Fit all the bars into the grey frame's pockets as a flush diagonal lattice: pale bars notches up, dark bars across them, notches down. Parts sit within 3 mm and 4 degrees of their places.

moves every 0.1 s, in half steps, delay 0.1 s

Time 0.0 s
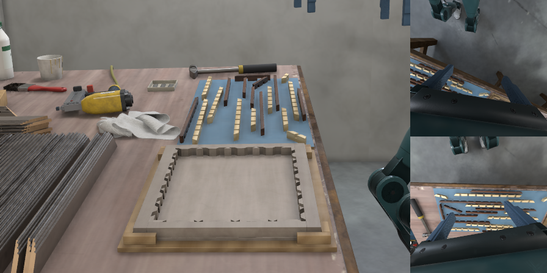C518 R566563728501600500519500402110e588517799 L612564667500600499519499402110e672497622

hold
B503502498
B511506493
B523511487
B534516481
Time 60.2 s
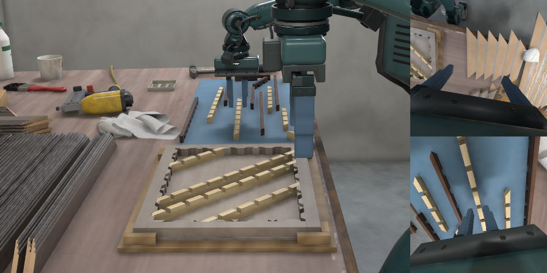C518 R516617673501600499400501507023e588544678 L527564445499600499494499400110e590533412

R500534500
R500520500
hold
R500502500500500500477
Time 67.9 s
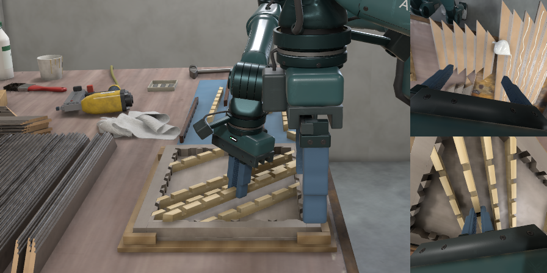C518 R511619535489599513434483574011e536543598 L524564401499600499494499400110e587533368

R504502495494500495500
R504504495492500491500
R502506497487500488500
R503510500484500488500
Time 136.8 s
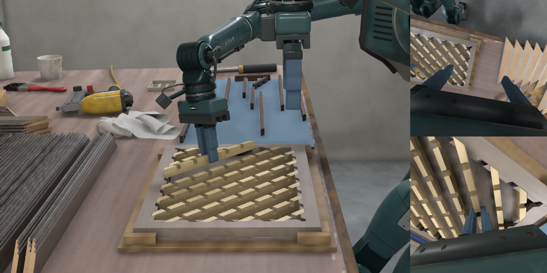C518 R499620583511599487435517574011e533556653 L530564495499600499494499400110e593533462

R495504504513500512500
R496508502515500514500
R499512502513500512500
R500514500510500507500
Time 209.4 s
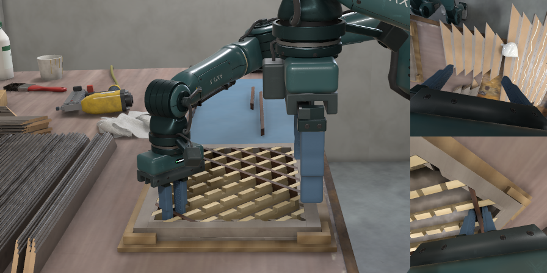C518 R483623518500600499425500434017e528558577 L524564413499600499494499400110e588533380

R501418518500504500503
R498410546500508500500
R496424578500514500500
R495452602501520498500
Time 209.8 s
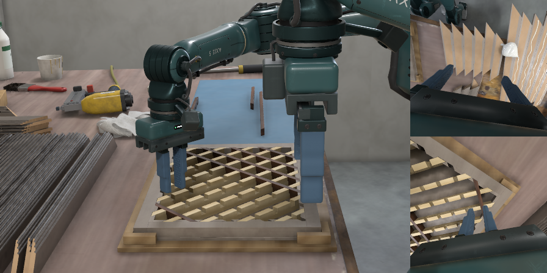C518 R483608522500600499423499437020e528550583 L524564413499600499494499400110e588533380

R493476615501522498500
R492492620500524500500
R494498621500524500500
R495500622500522500500
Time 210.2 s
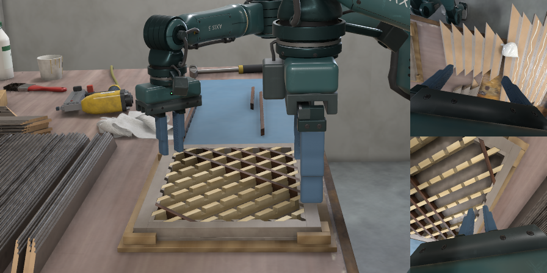C518 R481601546500600499413500450020e533547601 L524564413499600499494499400110e588533380

R495502622501522498500
R492502622501524498500
R492500622500524500500
R494500621500522500500
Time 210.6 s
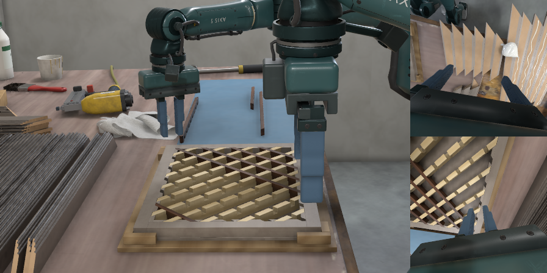C518 R479601573500600500406500466020e541547616 L524564413499600499494499400110e588533380

R494500621500522500500
R494500621500524500500
R494500621500524500500
R494500621503522500500
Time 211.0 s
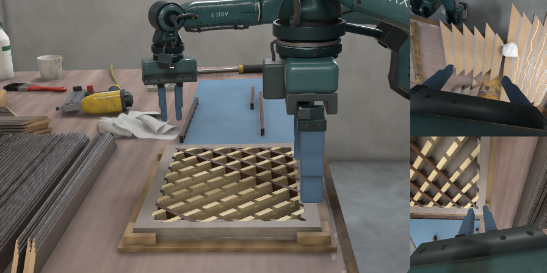C518 R478601600500600499401500483020e549547625 L524564413499600499494499400110e588533380

R494500621503522500500
R494498614500522500500
R495498602500520500500
R496500578502516501500
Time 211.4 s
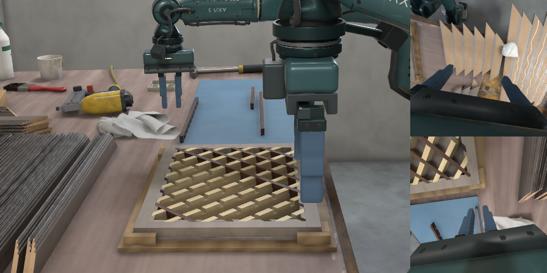C518 R476601626500600499400500500020e551546627 L524564413499600499494499400110e588533380

R495500549502510501500
R496500525
R498500509
R500500503
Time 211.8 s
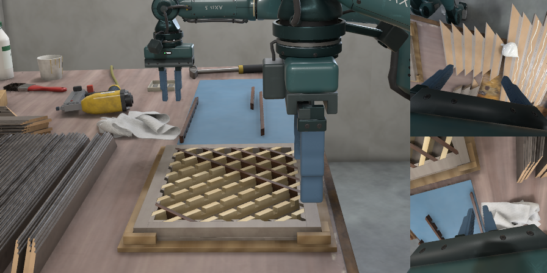C518 R476601638500600499400500508020e550546626 L524564413499600499494499400110e588533380

hold
hold
B500499500
B500494500
B500488500
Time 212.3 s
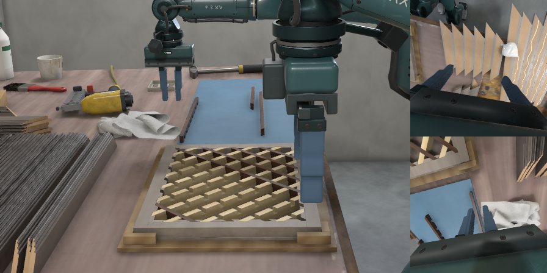C518 R476601638500600500400500508020e550546626 L524564413499600499494499400110e588533380

B500481500
B500475500
B500471500
B500468500
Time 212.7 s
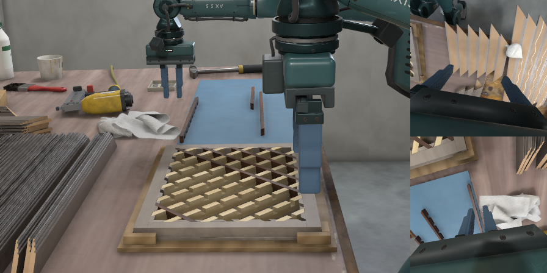C518 R476601646500600500400500508020e550546634 L525565420499600499494499400110e589533387

B500466500
B500466500
B500467500
B500469500
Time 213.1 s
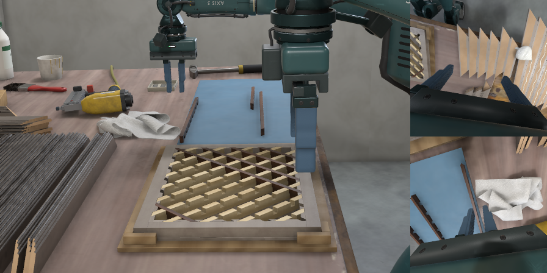C518 R477601661500600500400500508020e551546648 L526564435499600499494499400110e589533402

B500472500
B500476500
B500481500
B500487500
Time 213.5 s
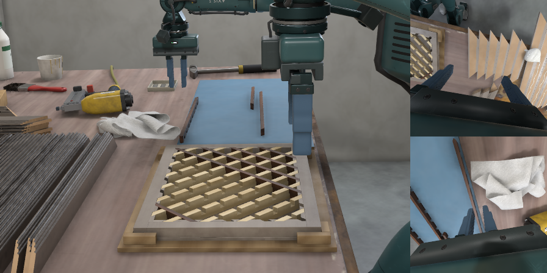C518 R478601673500600500400500508020e552546661 L527564448499600499494499400110e590533414

hold
hold
hold
hold
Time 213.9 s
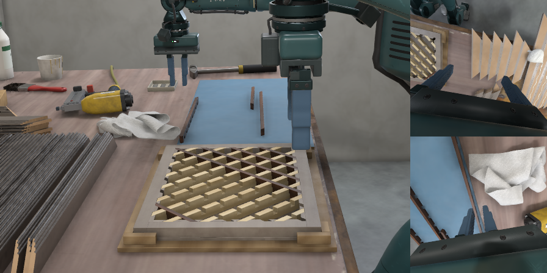C518 R478601676500600500400500508020e552546664 L527564451499600499494499400110e590533418

hold
hold
hold
R502510501
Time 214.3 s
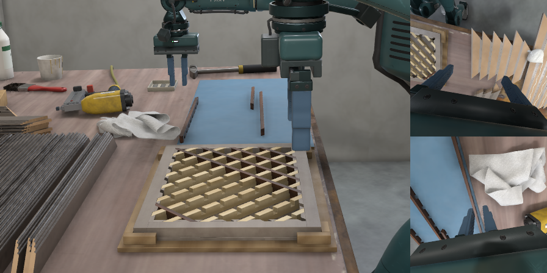C518 R478601676500600500400500508020e552546664 L527564451499600499494499400110e590533418

R502520504
R502528507
R502530507
R502530504
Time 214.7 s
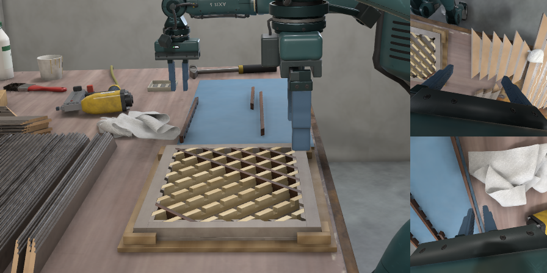C518 R478606677500600500400500508020e552548664 L527564451499600499494499400110e590533418

R502526501
R500518500
R500514500
R500510500
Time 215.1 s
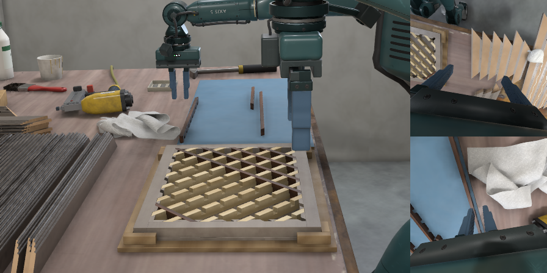C518 R479611677500600500400500508020e552550664 L527564451499600499494499400110e590533418

hold
R500502500
hold
hold
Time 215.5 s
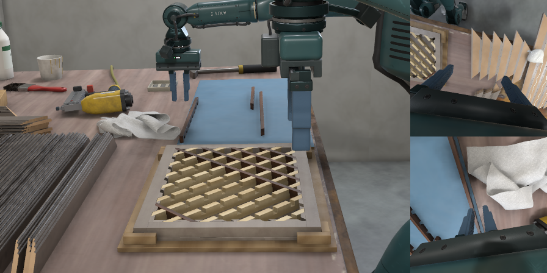C518 R479612678500600500400500508020e552551664 L527564451499600499494499400110e590533418

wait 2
R514508498
R530516497500502500500
R528530499498502499500
R517540498
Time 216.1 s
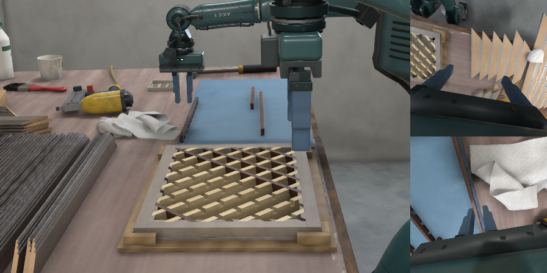C518 R482613677500600500400500509020e556551667 L527564451499600499494499400110e590533418

R507544498
R503542500
R500532500
R498520499
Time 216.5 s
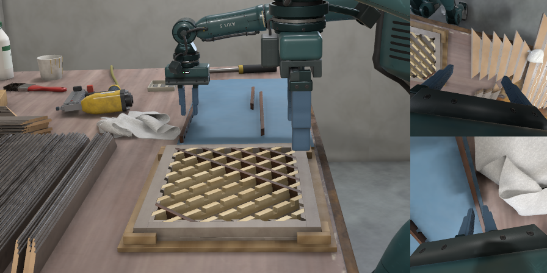C518 R484622677501600499400501509020e558555668 L527564451499600499494499400110e590533418

R500510500
hold
hold
R500500500500500500480
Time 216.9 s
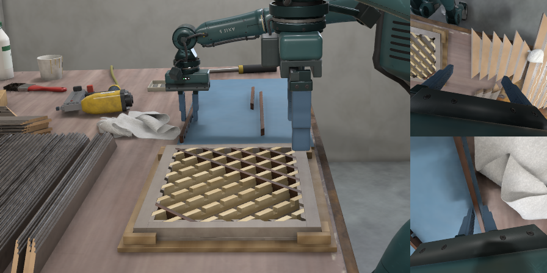C518 R484625677500600499400501509020e557556667 L527564451499600499494499400110e590533418

hold
hold
hold
hold
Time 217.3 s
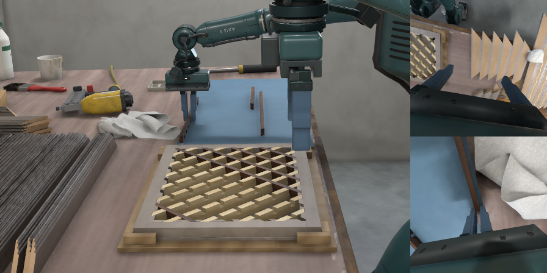C518 R484625677500600499400501509008e557556667 L527564451499600499494499400110e590533418

hold
R500482500
R501460496
R504434478500496500500
R507420455501492498500
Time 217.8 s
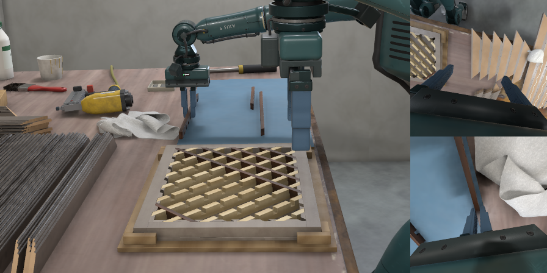C518 R484621677500600499400501509008e558555668 L527564451499600499494499400110e590533418

R514436422500488497500
R517464395499482494500
R520486382499480494500
R520496377501480496500
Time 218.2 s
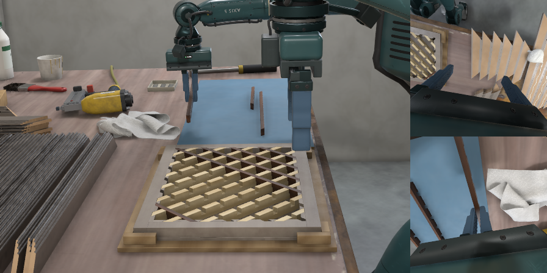C518 R487608661502600500400502499008e560550671 L527564451499600499494499400110e590533418

R522500376501480496500
R522502376499478494500
R520502377499478494500
R520502377501480496500e459500461
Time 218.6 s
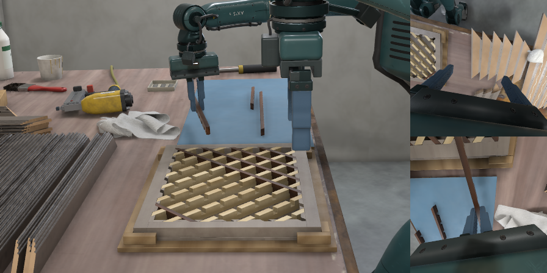C518 R492607634505600501401505484008e556551667 L527564451499600499494499400110e590533418

R520500377501480496500e455500453
R520500377501480496500e451502445
R519502379501480496500e452502441
R519500379501480496500
